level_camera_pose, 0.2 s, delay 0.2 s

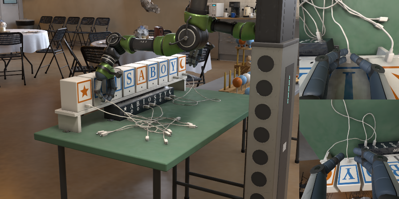R 230 336 2168, -22 97 13, -53 -1 -85, 22, tips 0 -20 146, 12 19 146, -12 19 147. L -189 413 1716, -3 100 3, -64 1 -77, 5, tips 0 11 143, 12 -11 146, -12 -13 147. Base. Camera 1328, 0 24 97, 100 1 0
R558584792478597513447499415022t500500500i500500500m500500500 L453603679497600503436501423005t500500500i500500500m500500500 B500500500

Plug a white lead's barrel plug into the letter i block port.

R558584792478597513447499415021 L452603679496600504436501423022t500510502i500492501m500494500
